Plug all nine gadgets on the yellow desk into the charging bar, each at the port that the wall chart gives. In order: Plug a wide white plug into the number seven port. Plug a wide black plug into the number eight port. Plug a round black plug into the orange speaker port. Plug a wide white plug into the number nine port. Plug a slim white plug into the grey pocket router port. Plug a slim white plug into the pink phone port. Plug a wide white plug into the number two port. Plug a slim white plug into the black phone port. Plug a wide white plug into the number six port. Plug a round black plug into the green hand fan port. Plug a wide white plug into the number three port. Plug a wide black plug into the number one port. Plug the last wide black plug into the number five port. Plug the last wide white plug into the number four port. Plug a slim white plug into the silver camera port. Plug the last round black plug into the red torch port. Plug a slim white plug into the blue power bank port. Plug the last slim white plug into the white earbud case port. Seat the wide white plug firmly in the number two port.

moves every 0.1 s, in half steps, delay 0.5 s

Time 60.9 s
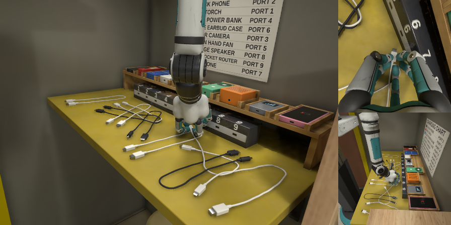C520 R522571418515581557586518452016t500483647i516495647m510513647r494513645l488492645e501420380

R500506500r501494498
hold
hold
hold
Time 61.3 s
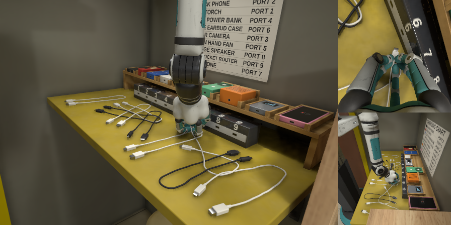C520 R522571417515581557586518452010t500485647i510496644m508510646r495511645l490494645e501420380

hold
R500502500
R500498500
R500492500t500506497
R498484500
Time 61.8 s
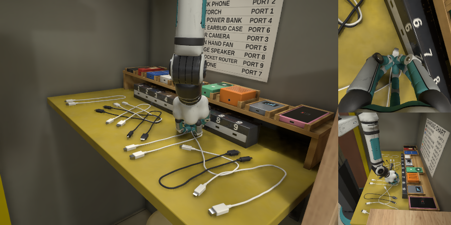C520 R522571417515580557586518452010t500486647i509497645m508510645r495511645l490494645e501420379

R498476500
R498470500t500503499i500501500m498497499r501496499l502503499
R498468496r501497499
R499472492
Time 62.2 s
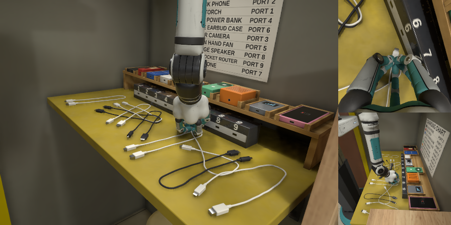C520 R522571418515581557586518452009t500487646i508497644m507509645r494511646l490495645e500419380

R499482494r501496497
Rt500504498i498501499m497496497r502495497l504503498
Rt500505498i497501499m496495497r503494497l505503498
Rt500506497i496501498m496494497r503493497l506503497
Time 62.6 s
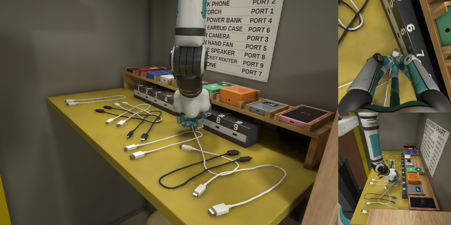C520 R522565417515581557586518452009t500487647i509497645m507510646r494511646l489495646e499414379

R498498498m496494496r503493496
Ri496502497r504493496
Rm496494496
Ri496502498
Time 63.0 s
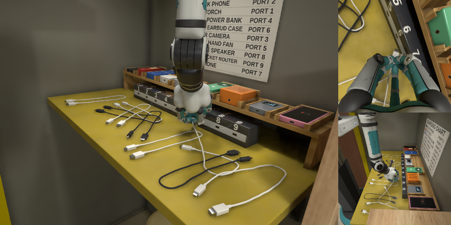C520 R522563417515581557586518452009t500488647i509497645m507510646r494511646l490495646e499411379

Rr503493496
R496498498502502502500
R494500495504506504500
R495500493505512507500
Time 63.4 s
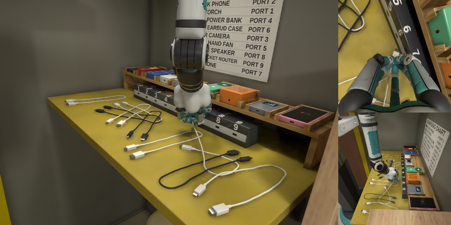C520 R522563417515581557586518452008t500488647i508497644m507509646r494511646l490495646e499411378

R493500493507516509500
R491500491507518509500
R491500491509518509500
R491500491509518509500
R493500491509520509500
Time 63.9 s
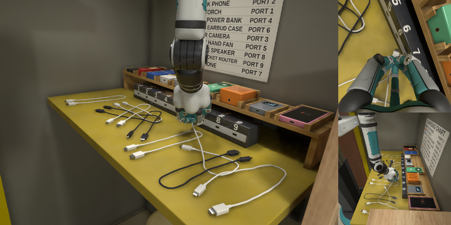C520 R522563416516580558583522448008t500488647i508497645m507509646r494511646l490495646e499412377

R495500493507524507500
R496502498506526503500
R500504502504530500500
R504504504502532500500
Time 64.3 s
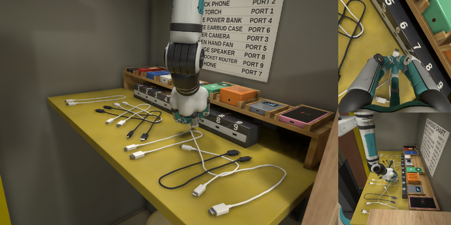C520 R520563414518577561573531439008t500488647i508497645m507509646r494511646l490495646e500413375

R504504504500532500500
R504504502498530498500
R500502502498524498500
R498500500500516500500
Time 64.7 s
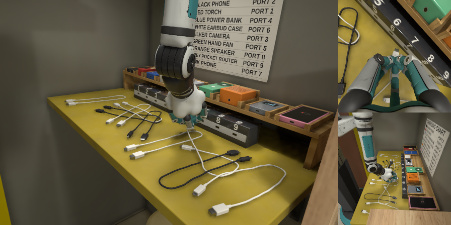C520 R520564414528575560558536427008t500488647i508497645m507509646r494511646l490495646e500415376

R500500498500508500500
hold
hold
hold
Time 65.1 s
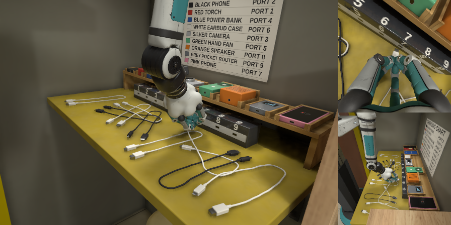C520 R522565414540575552541536416008t500488647i508497645m507509646r494511646l490495646e500416382

R496498502500504498500
R495498506500510498500
R493500507498516496500
R491500507498522496500
R491498505498518496500
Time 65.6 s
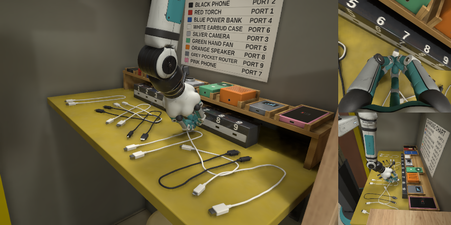C520 R522565414542575551538536415008t500488647i508497645m507509646r494511646l490495646e499416383

R496498504498512496500
hold
R498498498500504500500
R498498498500502500500
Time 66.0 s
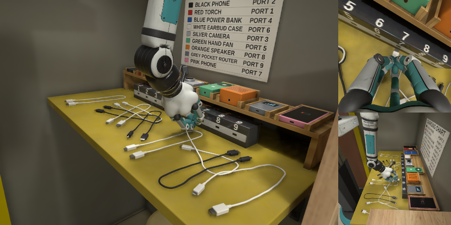C520 R521566415548575546531535411008t500488647i508497645m507509646r494511646l490495646e498417389

hold
hold
hold
R502496500
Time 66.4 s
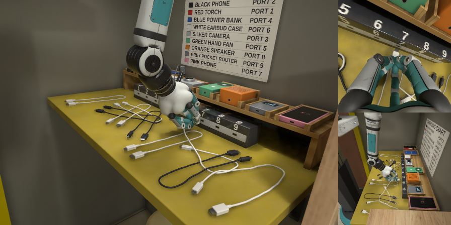C520 R521566416553574541524534409008t500488647i508497645m507509646r494511646l490495646e497418393

R504496502
R507496505498500502500
R509496505
R507496505
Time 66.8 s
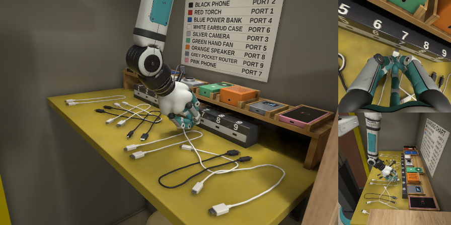C520 R521566416553574541524533409008t500488647i508497645m507509646r494511646l490495646e497418393

R506498505
R507498507t500506497r504493496l506503496
R511498509500500500500t500507496i494502496m495493495r504492495l507503495
R513496510
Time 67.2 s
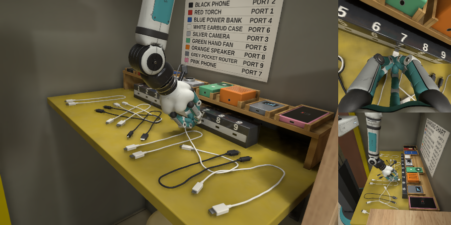C520 R522565417553575540523533408008t500488647i508497645m507509646r494511646l490495646e496416394

R517496512i495502497l508502496
R519496512
R523496513t500504498i496501498m496494497r503492496l509501496
R523496513
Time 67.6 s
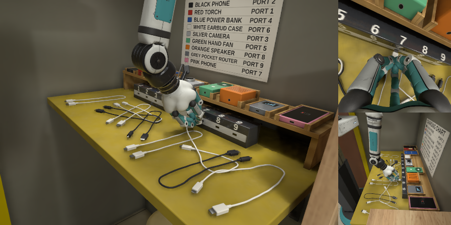C520 R523565418552576540523532408007t500489646i508497645m506509646r494511646l489497646e496416395

R521496514
R521496514t500502499i499500500m499496498r503493497l509499497
Rr503493497
Rl510498496
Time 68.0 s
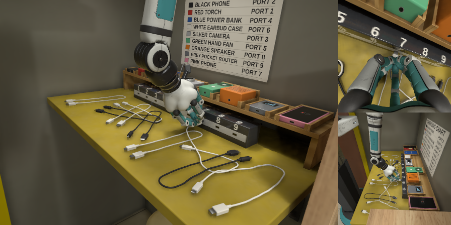C520 R524565419551576539523532408008t500489646i508498644m506510646r493512647l484499647e496415395

Ri499501499m498496498r505492496
hold
hold
hold
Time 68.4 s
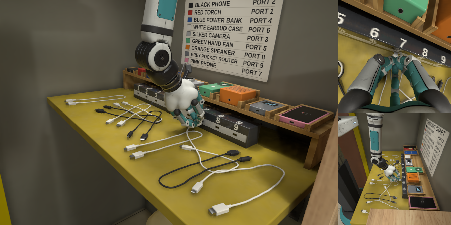C520 R524565419551577539523532408010t500489646i509498645m505510646r491514648l482500648e495415396

hold
hold
hold
R508494501
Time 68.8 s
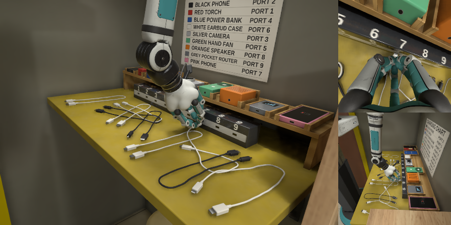C520 R524565419551577539523532408012t500489646i509498645m504510646r488516650l481499649e495415396

R501494494i499500499
R499496494t500501499i501500500m500498499r506492495l509500496
R500498496t500498500i503499501m502500500r502495497l505501498
R498496496t500494501i507498502m504504501r498500499l499500499
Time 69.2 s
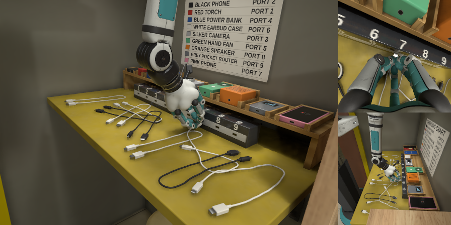C520 R524565420551577539522532408012t500489646i509498645m504509646r488516650l481497649e495415396

R494494495t500497500i505499502m502502501r499498499l501501499
R489492491498502498500t500495500i506498501m503504500r497502499l497499499
R485488486494506497500t500499500i502499500m501502500r499501500l499500500
R480482484491508495500t500496500i504498500m503504500r497504500l496498500
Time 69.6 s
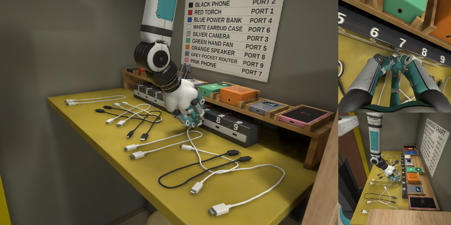C520 R524565419552576540523532408010t500488646i510497645m505509646r492513648l485495648e496415395

R476476483489510495500t500499500i502499500m502502500r499502500l498499500
R472468481487512494500t500496500i504498500m504504500r497504500l495498500
R474464479489512495500t500494500i505498500m505505500r497505500l494498500
R483476486492508497500t500495500
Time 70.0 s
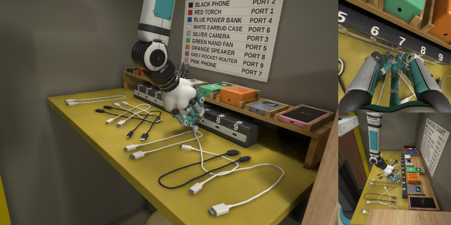C520 R522563417554576537522530407017t500483647i516495646m508513646r490513646l484495646e495414396

R495492493
hold
hold
hold
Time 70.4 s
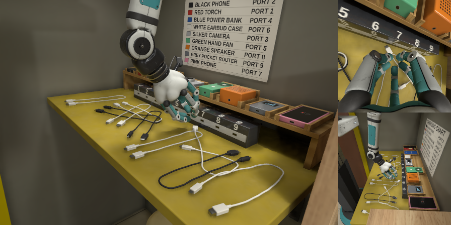C520 R517557412559576526515521403026t500479647i520494646m512517646r488516646l480493646e491408401

hold
R500500500500494500500
R504502502500488500500
R508504501502480498500
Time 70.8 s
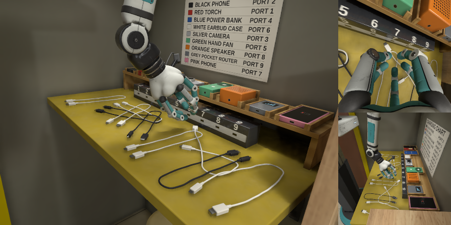C520 R516556412560576524514520403032t500476647i523493646m514519646r486519646l477492646e491407402

R510506501502472498500
R512508501502466498500
R512508503502466498500
R512508503502466498500
R511508505502466500500
